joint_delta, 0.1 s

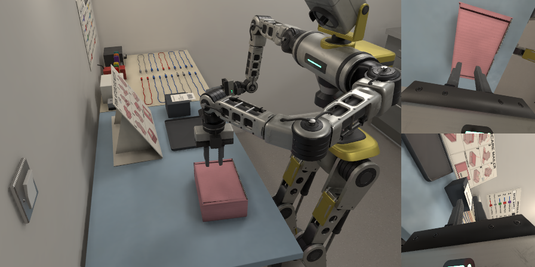R joints 18 92 -99 96 -85 -77 88, 298 -536 92, 99 -8 -9, 8 -6 99, 23. L joints 81 24 -83 87 81 -92 -37, 480 81 162, 1 0 -100, -99 16 -1, 30. Torso joints 451. Base. Camera 744 890 789, -23 -82 -52, -96 29 -3

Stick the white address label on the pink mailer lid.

R506473512421494520531500 L500501500501498501500500 B500500500
